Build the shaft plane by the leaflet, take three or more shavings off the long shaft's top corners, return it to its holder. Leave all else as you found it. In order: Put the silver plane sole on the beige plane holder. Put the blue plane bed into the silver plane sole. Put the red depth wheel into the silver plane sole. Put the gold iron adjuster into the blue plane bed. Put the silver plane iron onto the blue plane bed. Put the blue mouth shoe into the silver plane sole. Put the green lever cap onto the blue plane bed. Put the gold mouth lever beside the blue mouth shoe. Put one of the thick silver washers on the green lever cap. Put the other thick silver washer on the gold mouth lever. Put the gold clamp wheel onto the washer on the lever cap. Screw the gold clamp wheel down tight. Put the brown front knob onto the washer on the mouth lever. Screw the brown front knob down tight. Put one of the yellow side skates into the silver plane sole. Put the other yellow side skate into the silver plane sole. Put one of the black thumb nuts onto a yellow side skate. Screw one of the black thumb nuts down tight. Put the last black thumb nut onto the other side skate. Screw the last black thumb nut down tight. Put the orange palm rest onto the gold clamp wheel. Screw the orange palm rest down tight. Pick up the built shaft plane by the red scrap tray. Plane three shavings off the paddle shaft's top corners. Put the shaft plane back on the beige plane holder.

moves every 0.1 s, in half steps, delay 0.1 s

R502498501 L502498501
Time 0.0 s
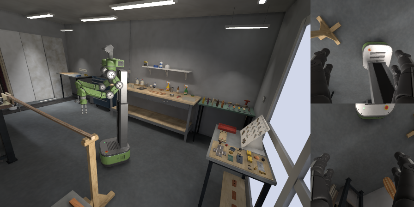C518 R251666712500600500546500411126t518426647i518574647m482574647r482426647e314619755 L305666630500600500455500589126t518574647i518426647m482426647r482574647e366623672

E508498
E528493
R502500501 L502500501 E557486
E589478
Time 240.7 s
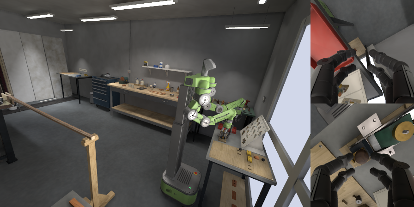C518 R700677563500600500582501557034t518475647i518525647m482524646r482476647e627633547 L772667644500600500589500546026t518521646i518479647m482479647r482521647e700629634

R506500515502386499500
R504500516502386499500
R500498516499388498500e505494504
R496498516499388498500e502500503
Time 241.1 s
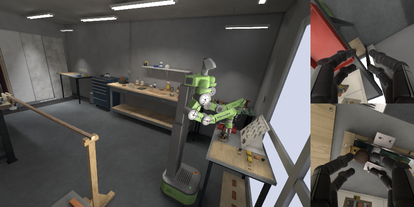C518 R702677567500600500510500600034t518475647i518525647m482524646r482476647e629629548 L772667644500600500589500546026t518521646i518479647m482479647r482521647e700628634

R493498516500386500500e499502503
R489498513500386500500e497500502
R486500512502388499500e494502501
R484500512500388500500e493502500
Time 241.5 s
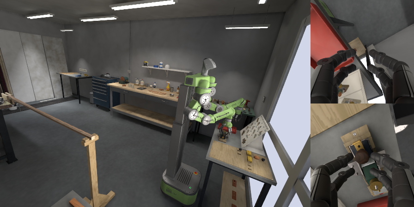C518 R701677570500600500431500572034t518475647i518525647m482524646r482476647e628629548 L772667644499600500589501546026t518521646i518479647m482479647r482521647e700628634

R481500506500386500500e490506499
R480498502500386500500e489504497
R481498499500386500500e488502495
R481500495500386500500e486502496
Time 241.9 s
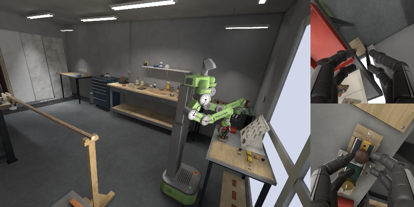C518 R698676572500600500400500495034t518475647i518525647m482524646r482476647e626630548 L772667644499600500589501546026t518521646i518479647m482479647r482521647e700628634

R482500492500386500500e488502495
R482500489500386500500e488504495
R486498487500386500500e490504494
R488500484500386500500e491500496
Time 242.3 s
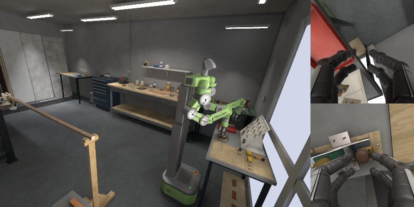C518 R694677570500600500439500420034t518475647i518525647m482524646r482476647e623630547 L772667644499600500589500546026t518521646i518479647m482479647r482521647e700628634

R495498482500386500500e495498496
R496498481500388500500e498500497
R499498482500394500500e499498498
R501500486500404500500e502496499
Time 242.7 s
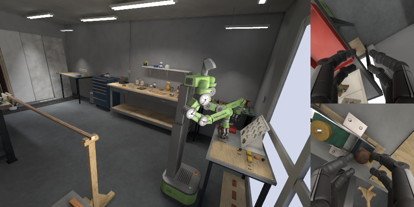C518 R693677566500600500520500402034t518475647i518525647m482524646r482476647e621630546 L772667644499600500589500546026t518521646i518479647m482479647r482521647e700628634

R501500490500430500500e504500500
R500500496500468500500
hold
hold
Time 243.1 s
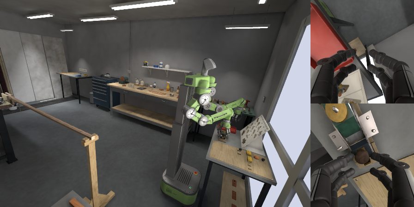C518 R694677564500600500558500418034t518475647i518525647m482524646r482476647e621630546 L772667644500600500589500546026t518521646i518479647m482479647r482521647e700628634

Rt500503500i500496500m500498500r500503500
Rt500506500i500494500m500495500r500505500
Rr500505500
Rt500506500i500494500m500495500r500505500
Rt500501499i500499499m500495500r500505500
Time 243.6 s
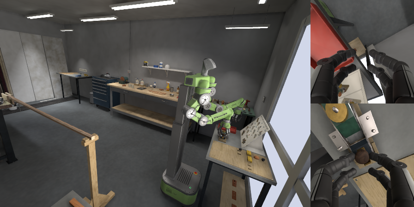C518 R694677564500600500557500418025t518480647i518521647m482520646r482480647e621630546 L772667644500600500589500546026t518521646i518479647m482479647r482521647e700628634

Rt500504499i500495498m500497499r500503499
Rt500507497i500490496m500494497r500507497
R497498499t500508497i500488496m500493497r500508497
R497498499500506500500t500509497i500488496
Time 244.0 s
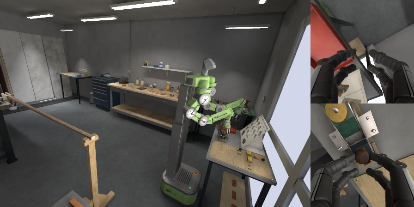C518 R694677564500600500557500418023t518480647i518520647m482515645r482486645e621630546 L772667644500600500589500546026t518521646i518479647m482479647r482521647e700628634

R496498505500536500500m500496499
R493496508499570498500
R494498513499594498500
R496498516500606500500
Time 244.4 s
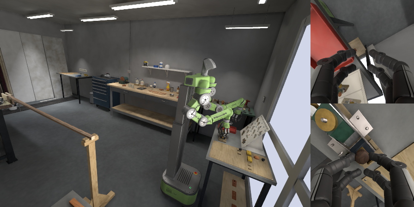C518 R693677566500600500525500403023t518481647i518519647m482510643r482491644e621632546 L772667644500600500589500546026t518521646i518479647m482479647r482521647e700628634

R500498516500612500500
R503498517500614500500e513512506
R506498515500614500500e512502505
R509498511500614500500e513500506
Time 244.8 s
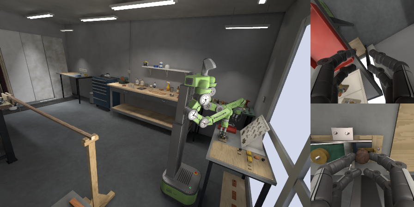C518 R694677570499600500443499418023t518481647i518520647m482510643r482491644e623635547 L772667644500600500589500546026t518521646i518479647m482479647r482521647e700628634

R512498509499614498500e515502505
R513498506499614498500e516504504 Le502498499
R513498502500614500500e516500504
R515498498500614500500e516502504 Le500496500
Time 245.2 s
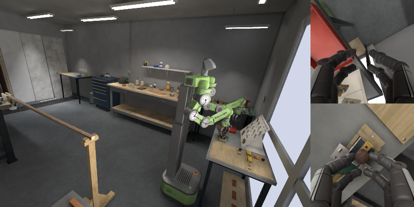C518 R697677571500600500401500489023t518481647i518520647m482510643r482491644e627636548 L773667644500600500589500546026t518521646i518479647m482479647r482521647e700628634

R513498495499614498500e515504503 Le500496500
R512498493499614498500e512502500
R510498490500614500500
R508498486500614500500e508498498 Le504506500
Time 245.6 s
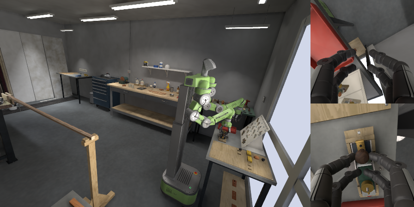C518 R701677570500600500427500569023t518481647i518520647m482510643r482491644e630636549 L772667644500600500589500546026t518521646i518479647m482479647r482521647e700628634

R504498484500614500500e502494496
R502498483500614500500e500496496
R497498483499614498500e498500497
R493498483499614498500e495500496
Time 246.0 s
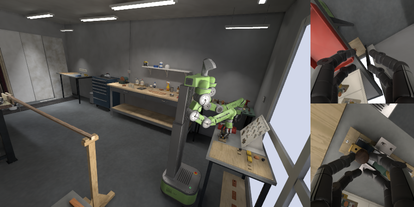C518 R702677567500600500505500600023t518481647i518520647m482510643r482491644e631636548 L772667644500600500589500546026t518521646i518479647m482479647r482521647e700629634

R491498484500614500500e493500495
R488498486500614500500e493500495
R484498488500614500500e488498495
R483498491500614500500e486498496
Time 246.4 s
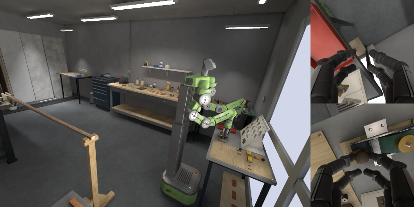C518 R700677564500600500579500561023t518481647i518520647m482510643r482491644e629636547 L772668644499600500589501546026t518521646i518479647m482479647r482521647e700628634

R481498495500614500500e486500496
R480498498500612500500e487504498
R482498501500602500500
R486498503500584500500
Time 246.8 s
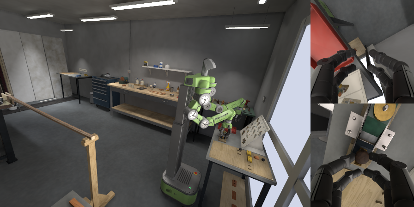C518 R697677563500600500598500481023t518481647i518520647m482510643r482491644e625637546 L772667644500600500589500546026t518521646i518479647m482479647r482521647e700628634

R490498503500550500500
Rt500507497i500490497m500501500r500499500
Rt500505498i500493498m500504501r500495501
Rm500505502
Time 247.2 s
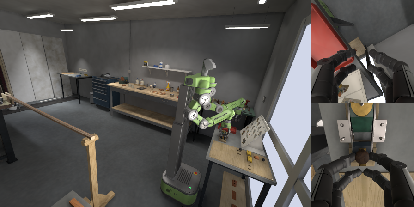C518 R696677563500600500588500452023t518481647i518520647m482510643r482490644e625639546 L772667644499600500589500546026t518521646i518479647m482479647r482521647e700628634

Rt500504499i500495499m500503501r500497501
Rt500501500i500498500m500499500r500502500
Rt500499500i500501500m500497499r500503499
Rt500499500m500498499r500502499
Rt500498499i500502499m500500499r500499499
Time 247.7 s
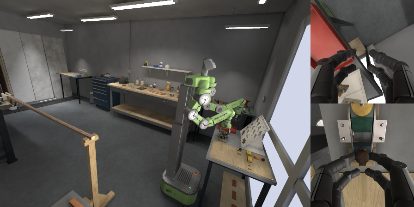C518 R696677563500600500588500452026t518479647i518521647m482512644r482489644e625639546 L772667644500600500589500546026t518521646i518479647m482479647r482521647e700628634

Rt500498500i500502500m500502500r500497500
Rt500496500i500504500m500507501r500493501
Rt500497500i500503500m500509502r500490502
Ri500502500m500509502r500491502
Rm500507502r500493502
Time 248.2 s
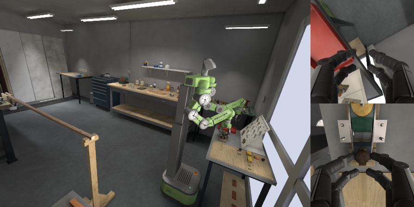C518 R696677563500600500588500452033t518476647i518524647m482516644r482483644e625639546 L772667644500600500589500546026t518521646i518479647m482479647r482521647e700628634

R499500498500496500500m500505501
R502500496500466500500r500497501
R507498496502430499500
R512498498502406499500
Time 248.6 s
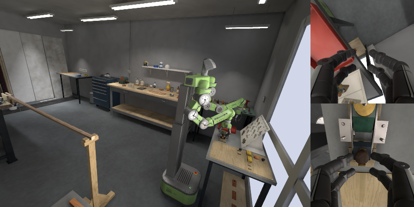C518 R696677563499600500592500462034t518475646i518525647m482523646r482477646e625638546 L772667644500600500589500546026t518521646i518479647m482479647r482521647e700628634

R513500499500392500500
R514500504499388498500e508474502
R513498506499386498500
R510498510502386499500
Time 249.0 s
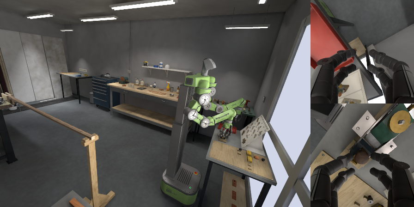C518 R700677563500600500593500538034t518475646i518525647m482524646r482476647e627634547 L772667644499600500589501546026t518521646i518479647m482479647r482521647e700628634

R507500512502386499500
R505498513500388500500
R502498515500388500500
R500498516502386499500e505496504
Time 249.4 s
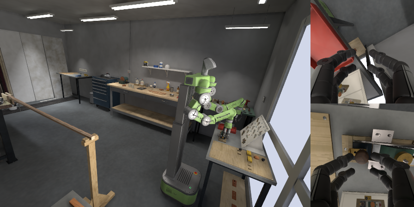C518 R702677566500600500531500595034t518475646i518525647m482524646r482476647e629630547 L772667644500600500589500546026t518521646i518479647m482479647r482521647e700628634

R496498516502386499500e500502504
R490498515499388498500e498502504
R487498514499388498500e495500503
R485500511500386500500e494502501
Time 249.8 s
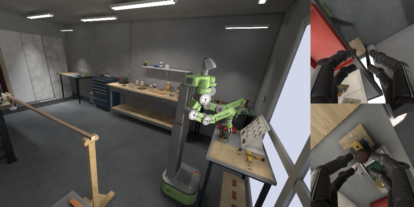C518 R702677569500600500448500585034t518475646i518525647m482524646r482476647e629629548 L773667644500600500589500546026t518521646i518479647m482479647r482521647e700628634

R483498507500386500500e491504501
R481500504500388500500e489506497
R480500502500386500500e486504496
R480498498500386500500e486502496
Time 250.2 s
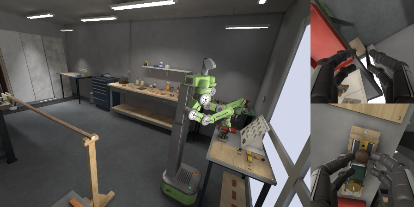C518 R698677571500600500401500516034t518475646i518525647m482524646r482476647e626630548 L772668644499600500589501546026t518521646i518479647m482479647r482521647e700628634

R480498493500386500500e485502495
R483498491500386500500e488504495
R484500488500388500500e488504495
R488500486500388500500e490502494
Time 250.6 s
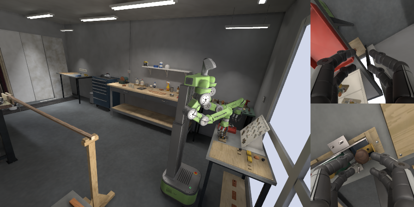C518 R695677570500600500424500435034t518475646i518525647m482524646r482476647e623630547 L772667644500600500589500546026t518521646i518479647m482479647r482521647e700628634

R491500484500386500500e493500495
R496498481500386500500e495500496
R498498480500388500500e498500497
R500500484500398500500e501498497
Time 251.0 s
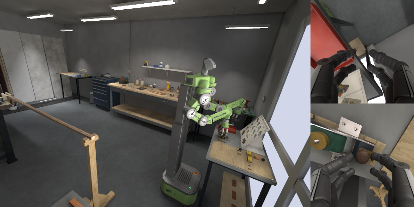C518 R693677567500600500499500400034t518475646i518525647m482524646r482476647e621631546 L772667644499600500589500546026t518521646i518479647m482479647r482521647e700628634

R502500487500414500500
R500500493500450500500
R499498498500482500500
R497498499
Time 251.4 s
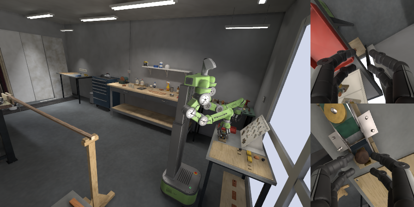C518 R694677564500600500557500418034t518475646i518525647m482524646r482476647e621629546 L772667644500600500589500546026t518521646i518479647m482479647r482521647e700628634

hold
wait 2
Rt500505500i500494500m500496500r500505500
hold
Ri500494500m500496500r500505500
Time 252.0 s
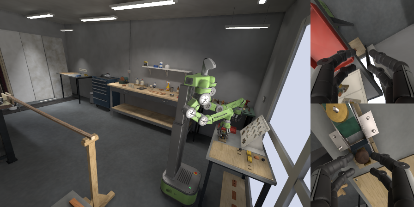C518 R694677564500600500558500418032t518476646i518524647m482524646r482476647e621629546 L772667644500600500589500546026t518521646i518479647m482479647r482521647e700628634

Rt500505500i500494499m500496500r500505500
Rt501500500i500499499m500496500r500505500
Rm500496500
Rt500503499i500494498m500498499r500503499
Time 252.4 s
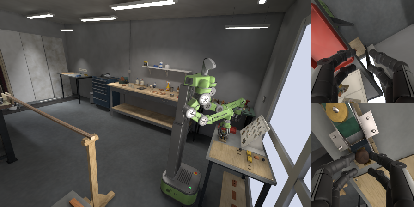C518 R694677564500600500558500418024t518480647i518520647m482519646r482483647e621629546 L772667644500600500589500546026t518521646i518479647m482479647r482521647e700628634

Rt500508498i500489497m500494498r500507497
R497500502500518500500t500508497i500487496m500493497r500508496
R494500506500550500500t500508498
R493500511500576500500r500503499
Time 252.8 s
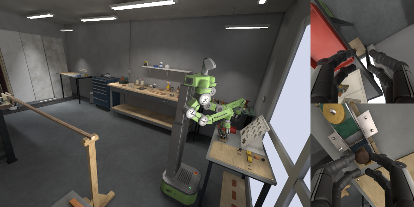C518 R694677565500600500549500413022t519481646i518519646m482512644r482490644e621630546 L772667644500600500589500546026t518521646i518479647m482479647r482521647e700628634

R495500515500592500500
R497500515500600500500
R499500514500602500500
R502500515500602500500
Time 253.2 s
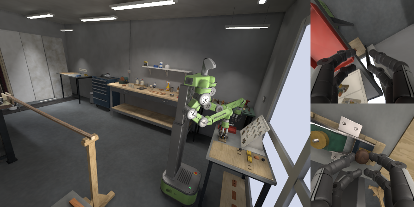C518 R693677568500600500481500402022t518481647i518519647m482510643r482492643e622633546 L772667644500600500589500546026t518521646i518479647m482479647r482521647e700628634

R505500513500602500500e515512505
R509500511500602500500e515504505
R509500508500604500500e515502505
R510500506500598500500e515498505
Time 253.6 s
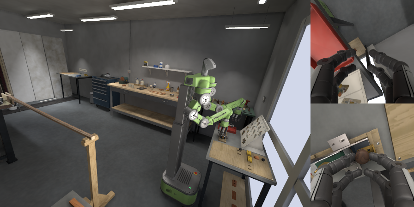C518 R695677571500600500417500444022t518481647i518519647m482510643r482492643e625636547 L772667644500600500589500546026t518521646i518479647m482479647r482521647e700628634

R509500504500586500500
R506500503500562500500
R502500499500530500500
hold
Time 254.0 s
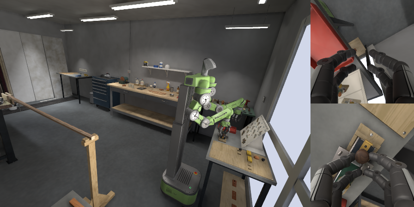C518 R698677572500600500400500495022t518481647i518519647m482510643r482492643e627637548 L772667644500600500589500546026t518521646i518479647m482479647r482521647e700628634

hold
Rt501511496i499484495m500496499r500504499
Rt501519491i499472487m500484492r500516492
Rt500529485i499460477m500473483r500527483
Rt500529484i499459476m500474483r500526483
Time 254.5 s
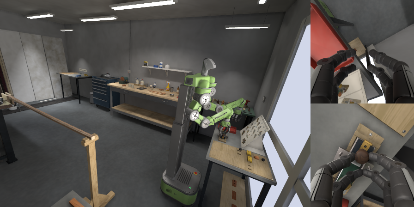C518 R698677572500600500400500496021t518481647i518519646m482507642r482495642e628637548 L772667644500600500589500546026t518521646i518479647m482479647r482521647e700628634

R497498499500502500500t500530484i499458476m500474484
R499498498500514500500i499458476
R501498497500528500500i499458476e502496499
R502498499499538498500
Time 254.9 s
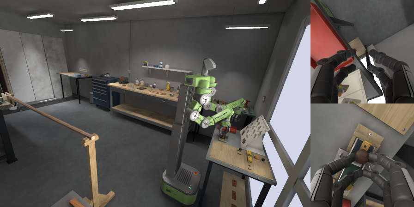C518 R698677571499600500400499504020t518482646i518518646m482506641r482496642e628637549 L773667644499600500589500546026t518521646i518479647m482479647r482521647e700628634

R503498498499544498500e503496501 Le500502500
R502498496502546499500i499458476
R502498496500544500500i499459475
R502498496500540500500i498459476
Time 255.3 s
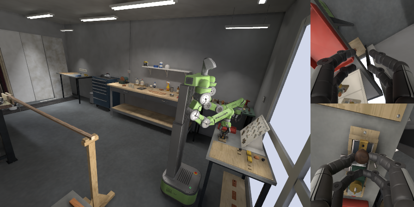C518 R699677571500600500406500535020t517482646i518518646m482506642r482496642e629636549 L772668644499600500589501546026t518521646i518479647m482479647r482521647e700628634

R501498497500534500500i498459476
R499498498500520500500i498459476
Ri498459475
Ri498459476
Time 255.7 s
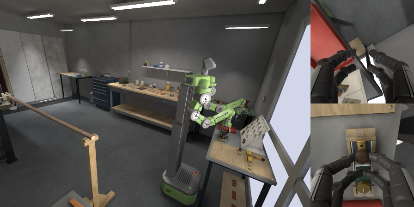C518 R700677571500600500415499552020t517482646i518518646m482506642r482496642e630637549 L773667644499600500589500546026t518521646i518479647m482479647r482521647e700628634

R497498499499502498500i498459476
Ri498459476
Ri498459476
R497498499500504500500i497459476
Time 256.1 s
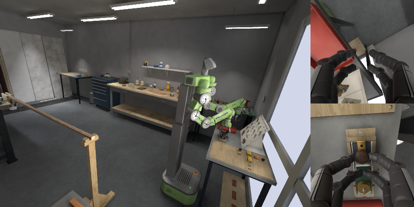C518 R700677571500600500415500552020t517482646i518518646m482506642r482496642e630638549 L772667644500600500589500546026t518521646i518479647m482479647r482521647e700628634

R499498498500514500500i497459476
R501498497500526500500i497459475
R500498496500532500500t502529485i497458476
R500496496500530500500i497459476
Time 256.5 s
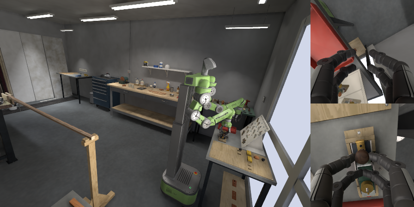C518 R701677570500600500422500562020t517482646i518518646m482506642r482496642e630638549 L772667644500600500589500546026t518521646i518479647m482479647r482521647e700628634

R499498498500518500500i497459475
Ri497458475
Ri496458475
Ri496459475
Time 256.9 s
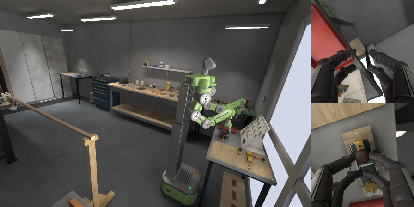C518 R701677570500600500428500570020t518482646i518518646m482506642r482496642e631638549 L772667644500600500589500546026t518521646i518479647m482479647r482521647e700628634

R497498499499504498500i496459475
R498498497499516498500i496459475
R500498496500526500500i496458475
R500498496500530500500i496459475
R500498496500530500500i496458475
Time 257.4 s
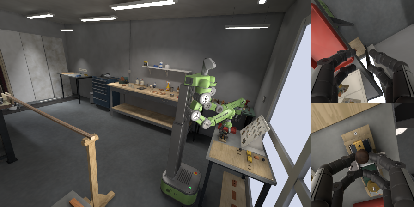C518 R701677570500600500435500576020t518482646i518518646m482506642r482496642e631639549 L772667644499600500589500546026t518521646i518479647m482479647r482521647e700628634

R498498497500520500500i496459475
Ri496459475
Ri495458475
Ri495458475
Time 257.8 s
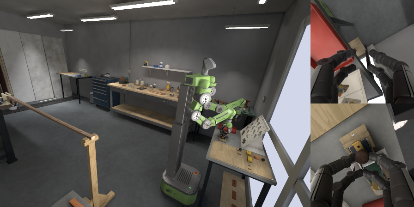C518 R702677569500600500446500584020t518482646i518518646m482506642r482496642e631640549 L772667644499600500589500546026t518521646i518479647m482479647r482521647e700628634

R497498499500504500500i495459475
R498498497500516500500i495459475
R498498497500528500500i495459475e500496500
R500498496500532500500i495458475
R499498494500530500500i495459475
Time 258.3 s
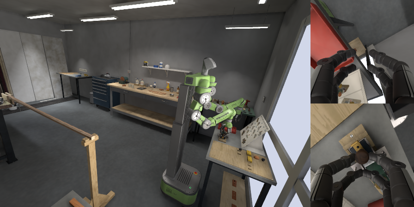C518 R702677569500600500457500590020t517482646i518518646m482506642r482496642e631639549 L772667644499600500589501546026t518521646i518479647m482479647r482521647e700628634

R498496497499520498500i495458475
Ri495458475
Ri494458475
Ri494458475
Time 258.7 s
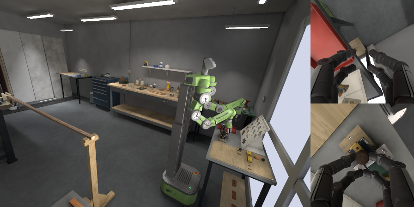C518 R702677568500600500467500594020t518482646i518518646m482506642r482496642e631640549 L772667644500600500589500546026t518521646i518479647m482479647r482521647e700628634

R500498500500504500500i494458475
R499498498500514500500i494458475
R500498496500526500500i494458475
R500498496500530500500i494459475
R501498495500530500500i494458475
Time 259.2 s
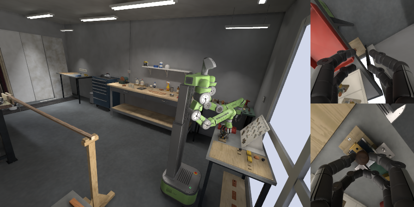C518 R702677568500600500476500597020t518482646i518518646m482506642r482496642e632640549 L772667644500600500589500546026t518521646i518479647m482479647r482521647e700628634

R501498497502520499500i494459475
Ri494459475
Ri494459475
Ri494459475
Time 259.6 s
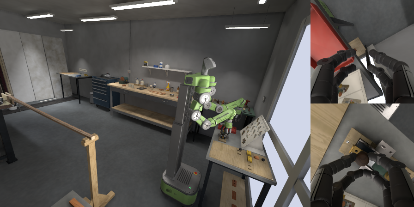C518 R701677567500600500489500599018t519483646i518517646m482506642r482496642e632641549 L772667644500600500589500546026t518521646i518479647m482479647r482521647e700628634

Rt501522490i497468484m500480489r500520488
Rt500508497i498488496m500493497r500507497
Rt500499500i500501500m500501500r500499500
Rt500499500r500499500
Rt500498500i500501500m500501500r500499500
Rt500498500i500501500m500501500r500498500
Rt500495500i500504500m500508501r500492501
